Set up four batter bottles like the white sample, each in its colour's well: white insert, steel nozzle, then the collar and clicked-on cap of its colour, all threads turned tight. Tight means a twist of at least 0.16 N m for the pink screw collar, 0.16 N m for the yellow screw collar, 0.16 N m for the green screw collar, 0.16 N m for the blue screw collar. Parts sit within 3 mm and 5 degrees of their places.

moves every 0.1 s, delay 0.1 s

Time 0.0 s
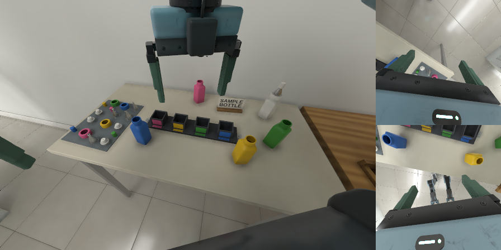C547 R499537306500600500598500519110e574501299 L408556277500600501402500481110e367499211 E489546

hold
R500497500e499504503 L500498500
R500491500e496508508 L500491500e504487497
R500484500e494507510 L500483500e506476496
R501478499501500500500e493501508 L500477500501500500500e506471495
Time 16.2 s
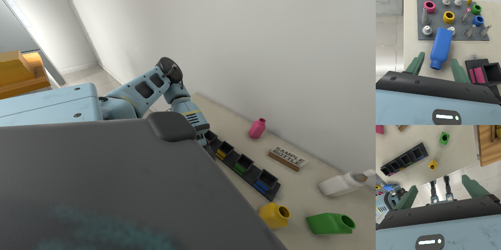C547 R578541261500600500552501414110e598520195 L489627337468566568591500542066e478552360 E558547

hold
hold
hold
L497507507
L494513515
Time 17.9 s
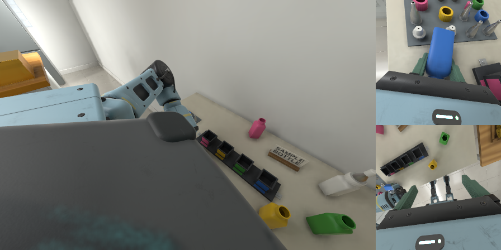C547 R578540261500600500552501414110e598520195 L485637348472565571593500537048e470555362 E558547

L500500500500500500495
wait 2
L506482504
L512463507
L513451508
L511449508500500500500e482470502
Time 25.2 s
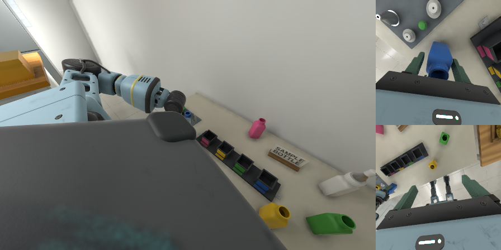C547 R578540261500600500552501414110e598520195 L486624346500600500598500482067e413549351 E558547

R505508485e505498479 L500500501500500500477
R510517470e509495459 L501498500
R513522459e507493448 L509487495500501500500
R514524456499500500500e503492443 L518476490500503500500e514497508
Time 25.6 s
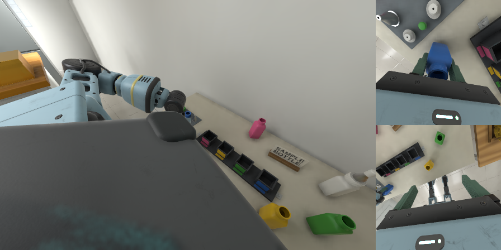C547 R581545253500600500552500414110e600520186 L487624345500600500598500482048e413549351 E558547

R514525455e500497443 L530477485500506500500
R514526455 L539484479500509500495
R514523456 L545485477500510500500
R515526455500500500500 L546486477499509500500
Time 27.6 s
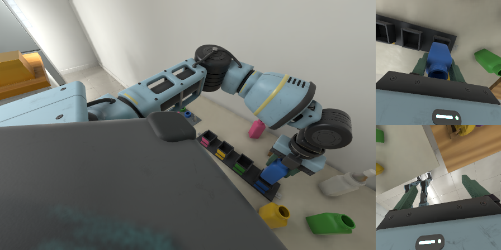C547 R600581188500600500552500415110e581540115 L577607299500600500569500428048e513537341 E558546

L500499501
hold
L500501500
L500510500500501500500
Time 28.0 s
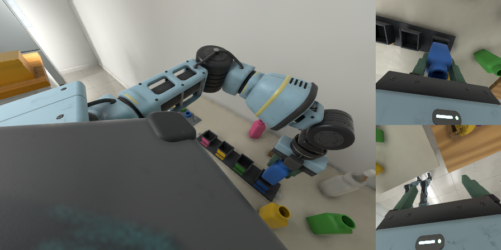C547 R600581188500600500552500415110e581540114 L577607298500600500569500428048e514538340 E558547

L501520499
L501524499
L500522500
L499521500
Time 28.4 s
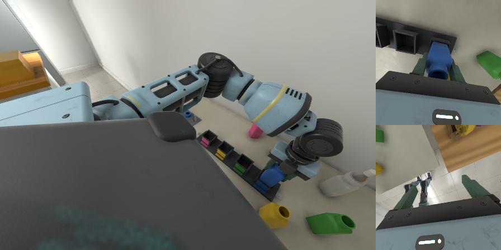C547 R600581188500600500552500415110e581540114 L577617298500600500569500427048e515543339 E558547

L500518500e502507498
L500511500
hold
hold
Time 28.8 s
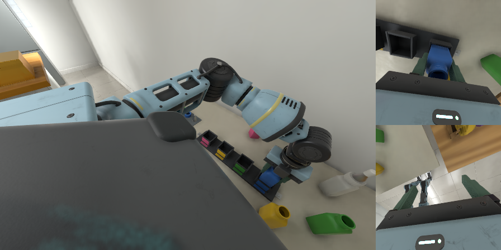C547 R600581188500600500552500415110e582540115 L577621299500600500569500427048e516545339 E558547

L500501499500500500514
hold
L500501500
hold
L500490500500503500500
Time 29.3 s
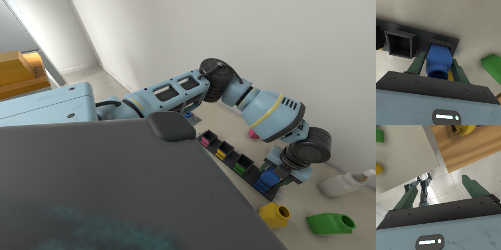C547 R600581188500600500552500415110e581540115 L577622298500600500569500427062e515545339 E558547

L501472500501508499500
L501456501502513497500
L501448501502515497500e493470504
L506448495502516497504e498471498
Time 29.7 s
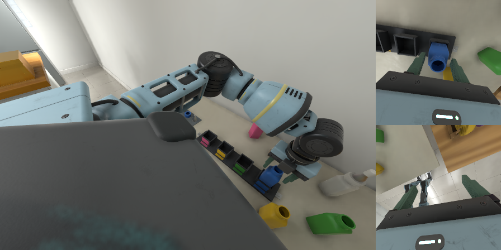C547 R600581188500600500552500415110e581540114 L577611298503600502560500420062e514540340 E558547

L515453485502517496500e506475489
L524468475502517496500
L532488466502516497500
L536507460502516497500
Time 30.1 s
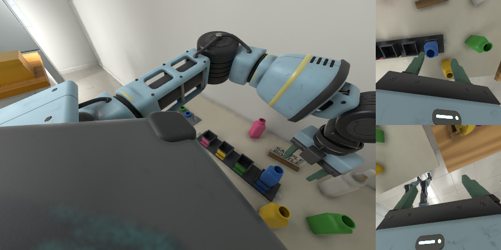C547 R600581188500600500552500415110e582540114 L584591292510599503538499407066e517529335 E558547

L537514459501516496500e528511463
L536519461500517495500e525513463
L535523461500517495500
L532523465500515495500
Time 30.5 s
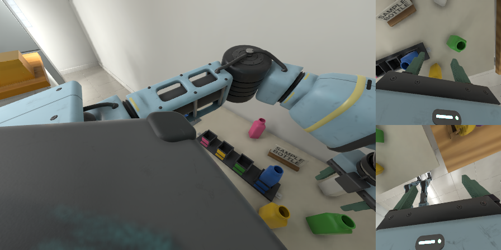C547 R600581188500600500552500415110e581540115 L599596275515599502514500401066e529534319 E558547

L526521472500512496500
L517514482500508497500
L508507492
hold
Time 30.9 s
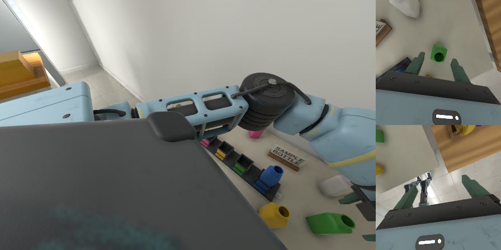C547 R600581188500600500552500415110e581540115 L610604263520598499495500400066e535542306 E558547

hold
hold
L500512500
L500525500
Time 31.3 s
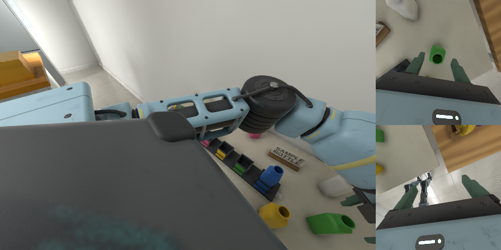C547 R600581188500600500552500415110e582540114 L611605262521598499495500400066e536542305 E558547

L499534500e501516498
L500535501e501516497
L500530500e500516497
L500522500e499512497
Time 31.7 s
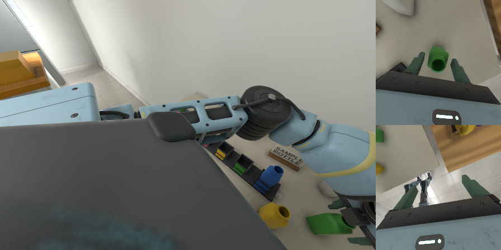C547 R600581188500600500552500415110e581540114 L610618262521598499495500400066e536549304 E558547

L499513501
hold
hold
hold
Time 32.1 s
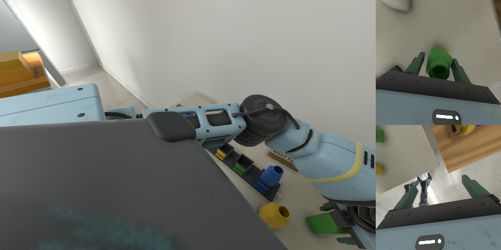C547 R600581188500600500552500415110e581540114 L610624263521598499495500400066e536552303 E558547

L500499500500500500478
hold
hold
hold
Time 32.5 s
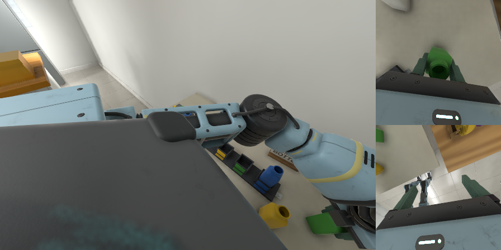C547 R600581188500600500552500415110e581540114 L610624263521598499495500400048e536552303 E558547

L500497500
L500482500500500500495
L500466501
L497455505
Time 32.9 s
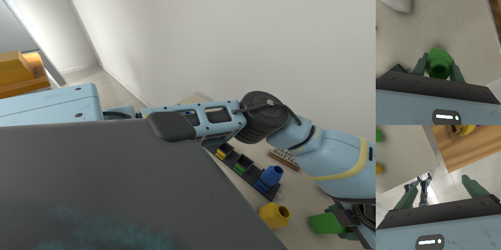C547 R600581188500600500552500415110e581540114 L610616263521598499495500400048e536548305 E558547

L491452510500499500500e494470518
L484455519500495500500e488468527
L477462527500490501500e482471533
L471471533500487501500
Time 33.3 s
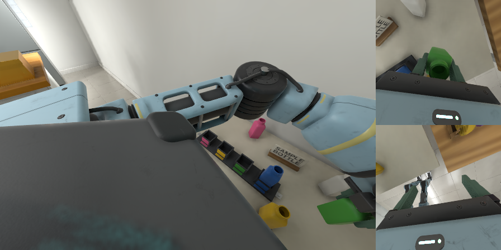C547 R600581188500600500552500415110e581540115 L605599269521598500500500400048e533538312 E558547

L467478536500486500500
L466483538500486500500
L466483539500486501500e469485536
L465484539500485501500e467484533
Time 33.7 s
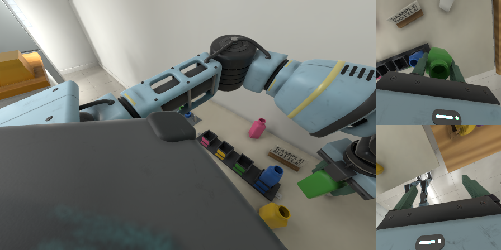C547 R600581188500600500552500415110e581540114 L591589284521598504521500402048e522530329 E558547

L465485539500485501500e466488531
L465489539500486501500e465492529
L465496539500486501500e463495528
L467510537500485500500e465501525
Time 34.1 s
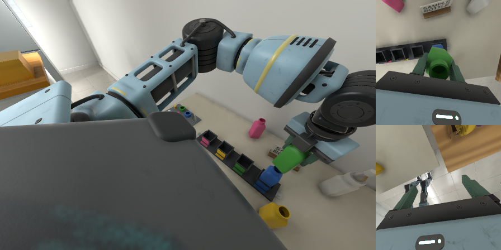C547 R600581188500600500552500415110e581540114 L576583301519598509541500409048e507524343 E558547

L470526532500486500500
L477538525500486500500
L483546518500486501500
L489541512500489500500
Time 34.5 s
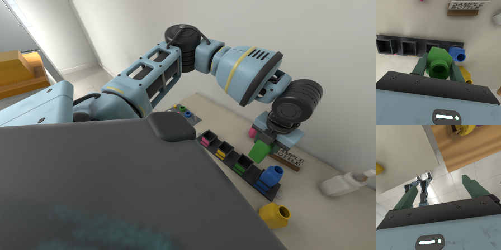C547 R600581188500600500552500415110e581540114 L563598315516598513562500422048e494531353 E558547

L492531508500492500500
L495517505500495500500
L498505502
hold
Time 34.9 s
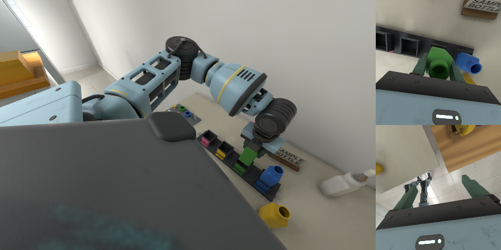C547 R600581188500600500552500415110e581540114 L561607318516598514569499427048e492536354 E558547

hold
L500510499e504502498
L500520499e505506498
L500523499
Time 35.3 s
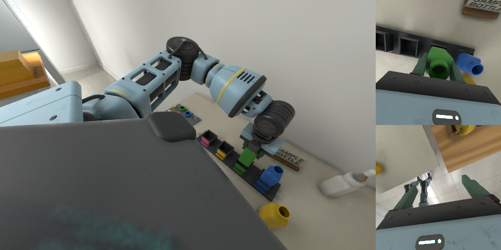C547 R600581188500600500552500415110e581540114 L561610317515598514569500427048e493536354 E558547

L500521499
L500520499
L500518500
L499511500
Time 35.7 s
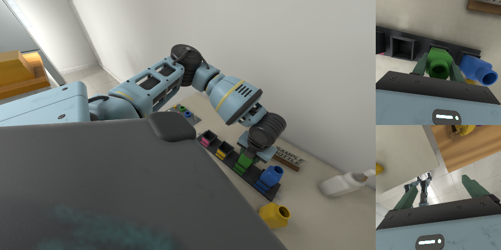C547 R600581188500600500552500415110e581540114 L561620317516598514569500427048e495542354 E558547

hold
hold
L500501499500500500514
hold
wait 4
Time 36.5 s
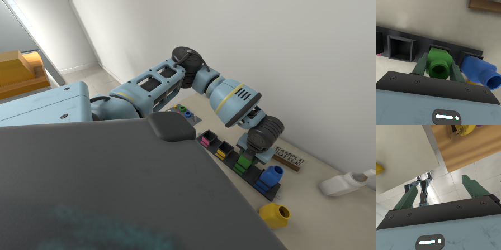C547 R600581188500600500552500415110e581540114 L561621317516598515569500427048e495542354 E558547

hold
hold
L500490501
L500475501
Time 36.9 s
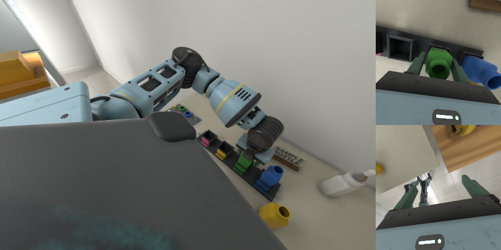C547 R600581188500600500552500415110e581540114 L561621317516598514569500427062e495542354 E558547

L500461500
L501454498e496474499
L502458488499499501504
L504469472498496503500
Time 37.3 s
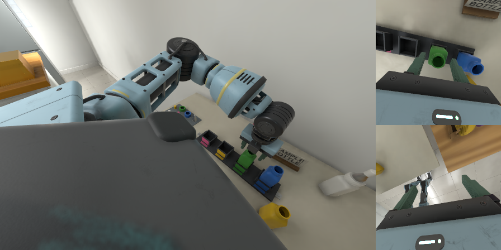C547 R600581188500600500552500415110e581540114 L561606317516598514569499427062e493534354 E558547

L506484459497494504500
L507498453496492504500
L507507450495492504500e535501475
L506510450495492504500
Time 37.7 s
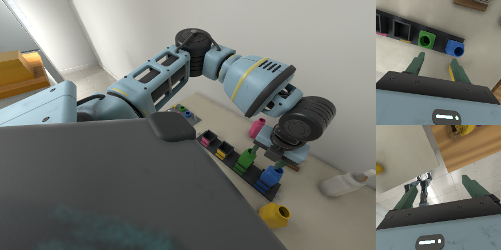C547 R600581188500600500552500415110e581540115 L563598301510599511574500433066e503530347 E558547

L507509450495492504500
L507510450495492504500
L506509455495492503500
L505508464496494502500e519507479
